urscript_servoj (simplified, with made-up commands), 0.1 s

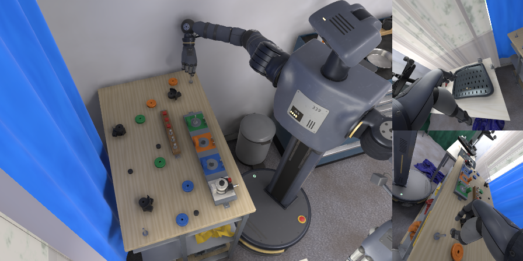R joints -54 39 71 77 98 -101 -114, 80 -634 101, 7 -5 -100, 55 83 0, 11, tips 15 28 124, 16 65 125, 7 44 74, -10 40 66, -22 39 59. L joints 79 96 -47 134 90 -83 39, 380 364 398, 0 0 -100, -100 0 0, 96, tips 15 12 123, 21 -106 124, 4 -106 125, -13 -107 122, -28 -104 102. Torso joints 845. Base. Camera 809 235 1199, -38 -43 -82, -75 66 0
right: servoj([-0.9358, 0.6824, 1.2476, 1.3445, 1.7030, -1.7676, -1.9830])
right: rq_move(225)
right: set_thumb([0.015, 0.028, 0.124])
right: set_index([0.016, 0.065, 0.125])
right: set_middle([0.007, 0.044, 0.074])
right: set_ring([-0.010, 0.040, 0.066])
right: set_little([-0.022, 0.039, 0.059])
left: servoj([1.3769, 1.6760, -0.8221, 2.3306, 1.5673, -1.4540, 0.6874])
left: rq_move(0)
left: set_thumb([0.015, 0.012, 0.123])
left: set_index([0.021, -0.106, 0.124])
left: set_middle([0.004, -0.106, 0.125])
left: set_ring([-0.013, -0.107, 0.122])
left: set_little([-0.028, -0.104, 0.102])
set_torso([0.845])
set_base([0.000, 0.000, 0.0000])

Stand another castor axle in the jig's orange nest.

right: servoj([-0.9353, 0.6827, 1.2464, 1.3409, 1.7017, -1.7667, -1.9870])
right: rq_move(226)
right: set_thumb([0.015, 0.029, 0.124])
right: set_index([0.015, 0.064, 0.125])
right: set_middle([0.006, 0.044, 0.074])
right: set_ring([-0.010, 0.040, 0.065])
right: set_little([-0.021, 0.039, 0.059])
left: servoj([1.3772, 1.6731, -0.8208, 2.3315, 1.5664, -1.4568, 0.6897])
set_base([0.000, 0.000, 0.0003])
